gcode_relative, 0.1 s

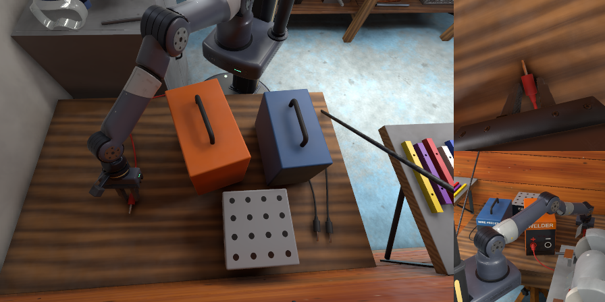R 803 20 24, 35 22 -91, 51 -86 0, 30. Base. Camera 773 354 732, -36 -18 -91, -50 87 3

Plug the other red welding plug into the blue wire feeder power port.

G91 G1 X0.4 Y-0.4 Z-1.5
